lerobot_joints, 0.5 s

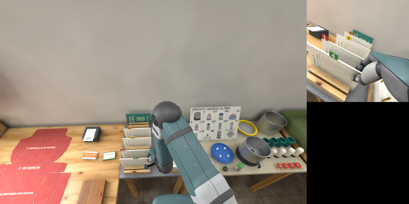R joints -36 63 129 -53 32, 386 271 134, -6 34 -94, 98 19 0, 1, tips 15 38 125, 21 55 126, 4 55 126. Torso joints 873. Base. Camera 21 186 1028, 71 11 -70, 15 -99 0
{"j1.pos": -35.5, "j2.pos": 62.6, "j3.pos": 129.1, "j4.pos": -53.3, "j5.pos": 31.6, "grip.pos": 1, "thumb_x.pos": 15.0, "thumb_y.pos": 38.5, "thumb_z.pos": 124.6, "index_x.pos": 20.9, "index_y.pos": 54.5, "index_z.pos": 125.8, "middle_x.pos": 4.5, "middle_y.pos": 55.1, "middle_z.pos": 125.5, "t1.pos": 872.5, "forward.pos": 0.0, "left.pos": 0.0, "turn_left.pos": 0.0}

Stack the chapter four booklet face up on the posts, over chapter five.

{"j1.pos": -35.5, "j2.pos": 51.9, "j3.pos": 135.1, "j4.pos": -48.7, "j5.pos": 31.6, "grip.pos": 0, "thumb_x.pos": 15.9, "thumb_y.pos": 50.2, "thumb_z.pos": 120.2, "index_x.pos": 20.6, "index_y.pos": 47.0, "index_z.pos": 122.7, "middle_x.pos": 4.5, "middle_y.pos": 52.0, "middle_z.pos": 123.5, "t1.pos": 872.6, "forward.pos": 0.0, "left.pos": 0.0, "turn_left.pos": 0.0}
